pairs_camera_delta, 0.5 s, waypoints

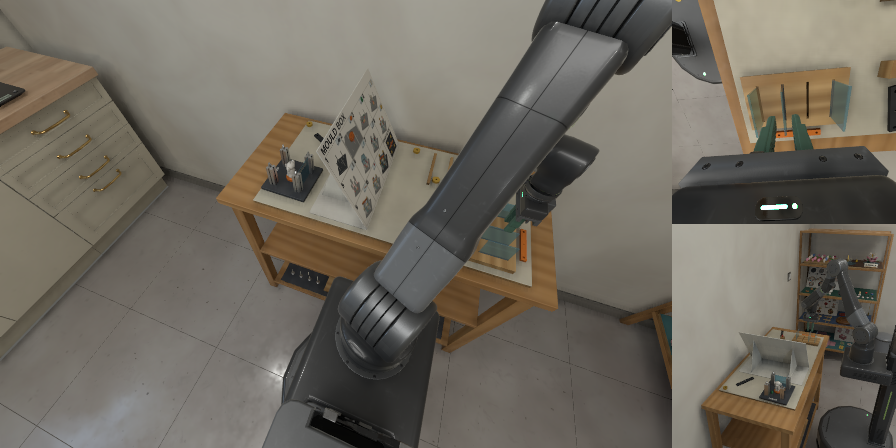R 461 -1 740, 0 57 82, 35 -77 53, 22. Base. Camera 728, 0 -57 -82

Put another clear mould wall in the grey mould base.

position x=+0 y=+23 z=+34 rotation rx=+0.0 ry=+0.0 rz=+0.0 | base forward=+0 left=+0 turn_left=+0.0
